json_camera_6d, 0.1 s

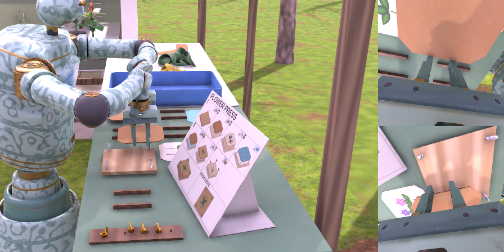R -161 52 1629, 0 93 37, -99 4 -10, 33. L -180 -12 1795, -3 93 38, -99 2 -12, 34. Base. Camera 735, 2 -93 -37
{"right": {"position": [-0.161, 0.052, 1.629], "rotation": [0.109, 0.370, -0.923, -0.994, 0.040, -0.101], "gripper": 0.033}, "left": {"position": [-0.180, -0.012, 1.795], "rotation": [0.116, 0.379, -0.918, -0.993, 0.021, -0.116], "gripper": 0.034}, "base": [0.000, 0.000, 0.000]}

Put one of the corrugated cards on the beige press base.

{"right": {"position": [-0.182, 0.068, 1.587], "rotation": [0.117, 0.386, -0.915, -0.993, 0.034, -0.113], "gripper": 0.033}, "left": {"position": [-0.198, 0.006, 1.742], "rotation": [0.117, 0.353, -0.928, -0.993, 0.023, -0.116], "gripper": 0.033}, "base": [0.000, 0.000, 0.000]}
